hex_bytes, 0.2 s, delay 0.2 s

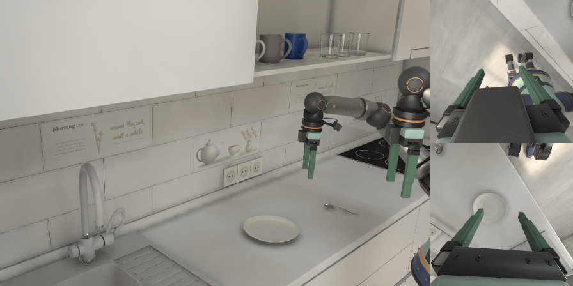R 326 530 1403, 0 100 0, -1 0 -100, 80. L 422 381 938, 0 100 0, 1 0 100, 80. Camera 1701, 1 30 95, 100 -3 0

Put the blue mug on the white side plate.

8018017858008008000007FC7FF779800800800000
